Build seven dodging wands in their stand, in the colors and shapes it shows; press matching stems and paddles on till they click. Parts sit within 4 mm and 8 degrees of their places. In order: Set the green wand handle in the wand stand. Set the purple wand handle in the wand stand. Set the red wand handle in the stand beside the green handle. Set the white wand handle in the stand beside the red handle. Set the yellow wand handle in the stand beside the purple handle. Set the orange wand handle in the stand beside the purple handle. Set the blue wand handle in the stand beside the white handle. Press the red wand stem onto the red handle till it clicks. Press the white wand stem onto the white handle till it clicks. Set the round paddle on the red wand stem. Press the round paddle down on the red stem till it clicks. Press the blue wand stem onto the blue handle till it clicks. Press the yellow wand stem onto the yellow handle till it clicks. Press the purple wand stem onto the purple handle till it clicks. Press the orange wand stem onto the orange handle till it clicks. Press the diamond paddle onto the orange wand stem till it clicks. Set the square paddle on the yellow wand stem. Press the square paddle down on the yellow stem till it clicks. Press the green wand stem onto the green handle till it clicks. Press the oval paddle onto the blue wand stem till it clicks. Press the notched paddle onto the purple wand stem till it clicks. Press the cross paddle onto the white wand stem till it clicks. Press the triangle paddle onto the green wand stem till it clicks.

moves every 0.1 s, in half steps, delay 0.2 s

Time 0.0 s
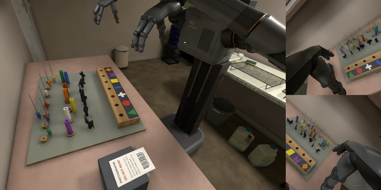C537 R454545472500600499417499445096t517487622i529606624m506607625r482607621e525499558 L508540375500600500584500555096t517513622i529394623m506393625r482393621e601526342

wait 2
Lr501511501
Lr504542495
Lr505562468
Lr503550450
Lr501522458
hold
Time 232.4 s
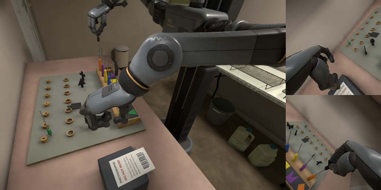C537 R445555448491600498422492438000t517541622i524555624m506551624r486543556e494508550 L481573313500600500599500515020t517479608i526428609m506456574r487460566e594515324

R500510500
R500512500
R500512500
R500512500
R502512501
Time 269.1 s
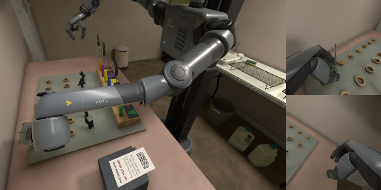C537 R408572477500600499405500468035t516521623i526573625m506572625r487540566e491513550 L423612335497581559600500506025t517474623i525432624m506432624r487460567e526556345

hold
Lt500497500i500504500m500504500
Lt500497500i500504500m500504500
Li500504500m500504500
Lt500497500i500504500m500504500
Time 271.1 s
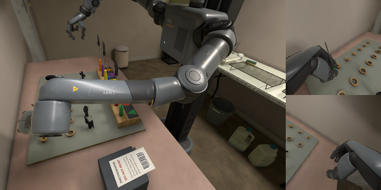C537 R408572477500600499405500468035t516521623i526573625m506572625r487540566e491513550 L428600336499583556600501501002t516463622i524444625m506444625r487460560e535555337

L596456539489522504500m500520487
L598460540491522505500r500499499e591478465
L599466538491522507500e591470472
L601470539491524507500m500521487r500499499
L601476539491524505500
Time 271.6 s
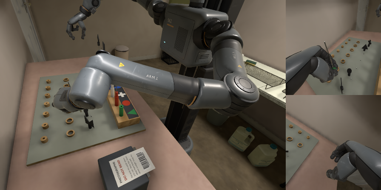C537 R408572477500600499405500468035t516521623i526573625m506572625r487540566e491513550 L453587346504589546598505482002t516462622i524444625m506444625r487459557e561552324

L601480539491522507500
L595490537491522507500
L584502532492522508500
L557516520496516505500
L529528508497510503500
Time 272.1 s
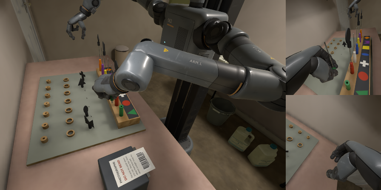C537 R408572477500600499405500468035t516521623i526573625m506572625r487540566e491513550 L480583356506593536592508462002t516462622i524444625m506444625r486458556e585542321

L508522501e506496501
hold
hold
hold
L500500500503500499500
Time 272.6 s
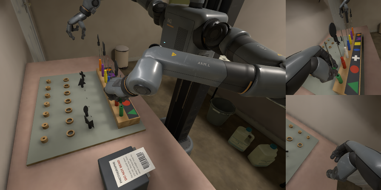C537 R408572477500600499405500468035t516521623i526573625m506572625r487540566e491514550 L485588358507594534589509456002t516462622i524444625m506444625r486458556e592539322

L503506499514502504500
L503510497524502506500
L504512495520502504500
L503510497
L502512501502500501500
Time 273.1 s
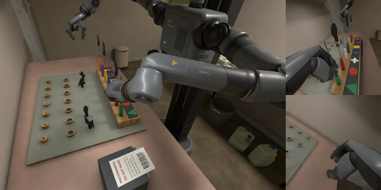C537 R408572477500600499405500468035t516521623i526573625m506572625r487540566e491514550 L486589358505590544589517457002t516462622i524444625m506444625r486458556e592542322

L499512502
L500512500
L500510500
L500510500
L500512500t508467483i498522489m500522486r500499500
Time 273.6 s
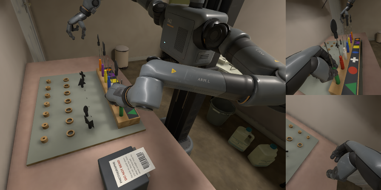C537 R408572477500600499405500468035t516521623i526573625m506572625r487540566e491514550 L486592358504589546588518457002t516462622i524444625m506444625r486458556e593545322

L500512500
L502514501
L502518501
L502522501
L504526500
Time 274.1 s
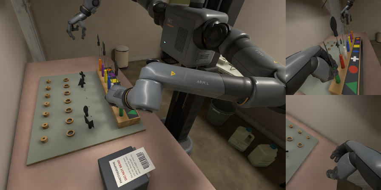C537 R408571477500600499405500468035t516521623i526573625m506572625r487540566e491513550 L486593358503589545588519457001t518462622i524445625m506445624r486457556e593546323

L506530501t504466481i498520490m500518489
L499502497500500500500
hold
L497502501
hold
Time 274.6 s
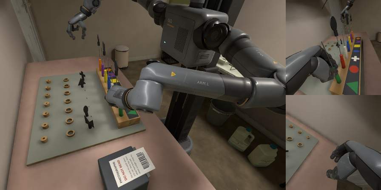C537 R408572477500600499405500468035t516521623i526573625m506572625r487540566e491514550 L485593357502589545588520457000t517461622i524445625m506444624r486457556e593546323

hold
hold
L503502503502500496500t503476489i499515494m500514493
L506502507502502496500t501493497i500504498m500504498
L504502506502502496500t500501500i500499500m500499500
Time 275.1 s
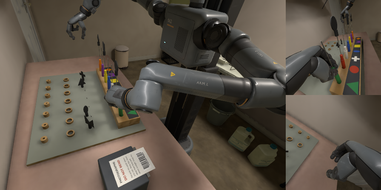C537 R408571477500600499405500468035t516521623i526573625m506572625r487540566e491514550 L485593357502589545588520457000t517461622i524445625m506444624r486457556e593547323

Lt500501500i500499500
Lt500501500i500498500m500498500
L500502500t500502500i500498500m500497500
Lt499506500i501492500m500493500r500501502
Lt499511501i501489500m500490500r500502506
